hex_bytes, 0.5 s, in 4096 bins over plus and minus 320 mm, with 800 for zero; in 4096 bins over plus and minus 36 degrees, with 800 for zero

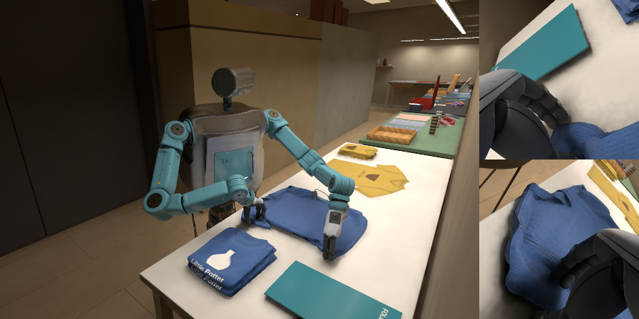R 49 598 942, 3 100 3, 66 -4 75, 40, tips 15 19 124, 21 74 125, 4 74 125. L 285 598 753, 0 100 0, 37 0 93, 41, tips 15 -19 124, 21 -75 125, 4 -74 125. Base. Camera 1413, 0 34 94, 100 1 0

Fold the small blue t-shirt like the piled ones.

801801802800800800AF28008248037FC7D58028007D97FF7FF7FF802800800800AD47FF7E18008008278038048247FE800800800
